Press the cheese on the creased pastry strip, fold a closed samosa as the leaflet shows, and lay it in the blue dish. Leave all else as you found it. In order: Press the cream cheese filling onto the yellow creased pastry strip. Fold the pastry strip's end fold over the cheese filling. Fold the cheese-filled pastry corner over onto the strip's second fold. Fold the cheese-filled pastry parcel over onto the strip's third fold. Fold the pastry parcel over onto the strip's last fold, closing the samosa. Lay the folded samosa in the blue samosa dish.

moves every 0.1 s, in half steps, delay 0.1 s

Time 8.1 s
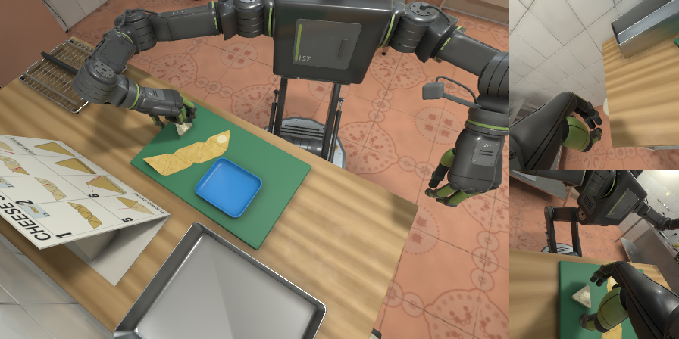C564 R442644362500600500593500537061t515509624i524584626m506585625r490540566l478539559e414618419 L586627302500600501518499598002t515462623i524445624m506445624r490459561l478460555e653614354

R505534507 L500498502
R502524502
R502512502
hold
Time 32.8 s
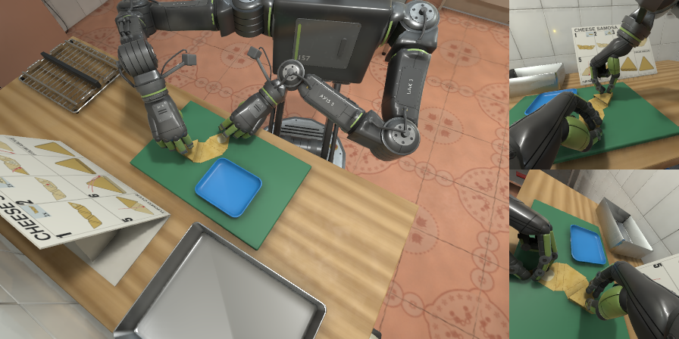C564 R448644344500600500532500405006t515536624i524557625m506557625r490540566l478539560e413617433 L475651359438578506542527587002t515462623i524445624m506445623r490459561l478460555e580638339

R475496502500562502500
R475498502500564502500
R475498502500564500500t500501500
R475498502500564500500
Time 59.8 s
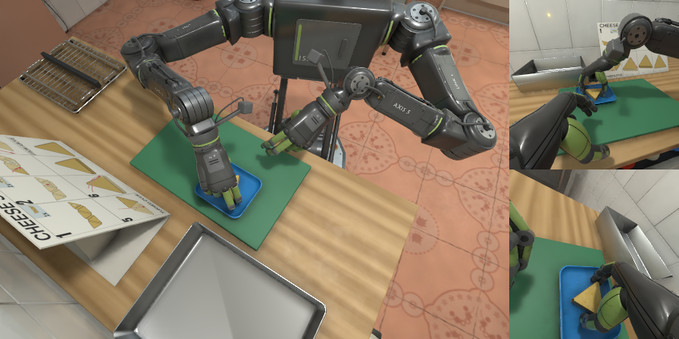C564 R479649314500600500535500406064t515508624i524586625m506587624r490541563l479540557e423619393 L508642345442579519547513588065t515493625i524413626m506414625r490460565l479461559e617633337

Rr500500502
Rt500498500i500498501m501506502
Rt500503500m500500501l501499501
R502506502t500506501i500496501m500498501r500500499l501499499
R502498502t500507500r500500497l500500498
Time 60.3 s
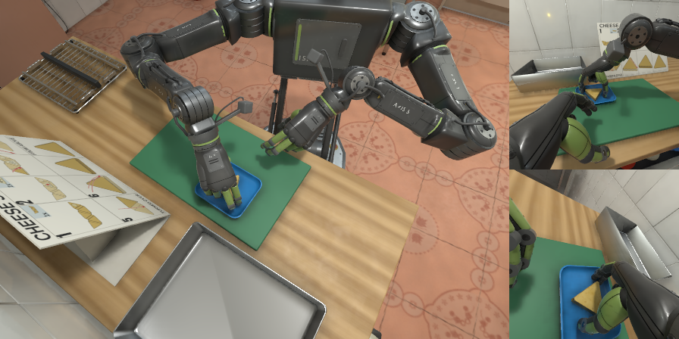C564 R479649314500600499535499406071t515503624i524591626m506588625r491540565l479539559e423620394 L508642345442579519547513587067t515494624i523412625m507413625r490460566l479461560e617633337

R502484502i500497500
R502464502r499500497l500500498
R499442504t500498500m500501500r499500502l500499503e503470496
R489426516r500500502
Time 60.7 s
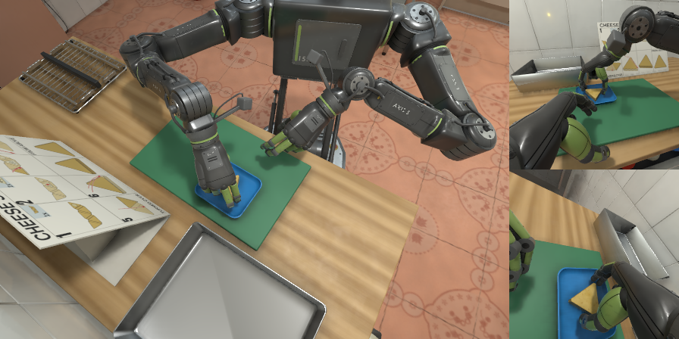C564 R479645314500600500535500406063t515509624i523588626m506586625r490540562l479540556e424618393 L508642345442579519547513588067t515494624i523412625m507413625r490460566l479461560e617633337

R479418531l500499502
R466420545r500500502l500500501
R459426550
R466444543
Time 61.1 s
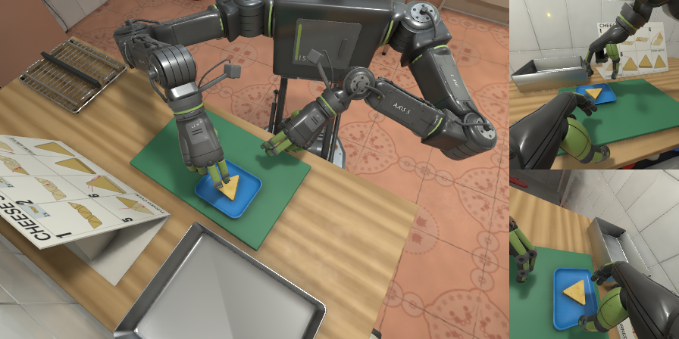C564 R472627322500600500535500406066t515506625i523588626m506587625r490540566l478539560e421610399 L508642345442579519547513587067t515494624i523412625m507413625r490460566l479461560e618633337

R479464529l501500500
R492482513
hold
hold
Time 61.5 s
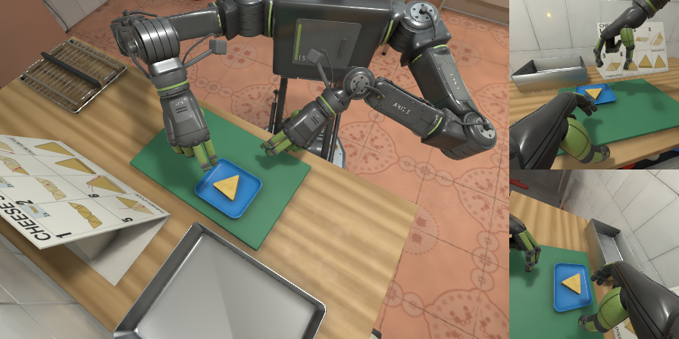C564 R468622326500600500535500406066t515506625i523588626m506587625r490540566l479539560e420609402 L508642345442579519547513587067t515494624i523412625m507413625r490460566l479461560e618633337

hold
hold
hold
hold
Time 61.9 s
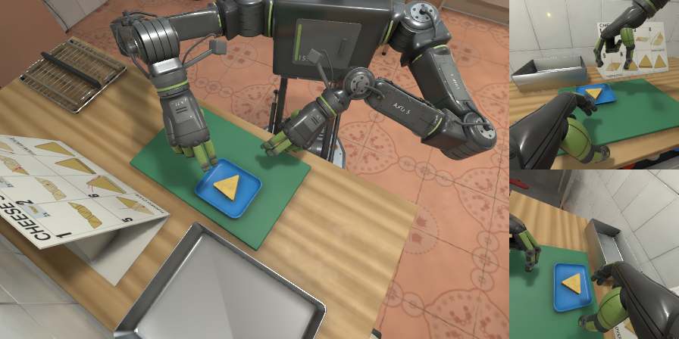C564 R468622326500600500535500406066t515506625i523588626m506587625r490540566l479539560e420609402 L508642345442579519547513588067t515494624i523412625m507413625r490460566l479461560e618633337

hold
hold
hold
hold
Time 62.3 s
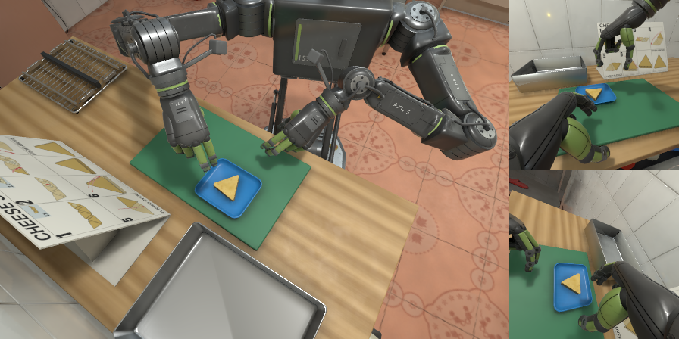C564 R468622326500600500535500406066t515506625i523588626m506587625r490540566l479539560e420609402 L508642345442579519547513587067t515494624i523412625m507413625r490460566l479461560e618633337

done
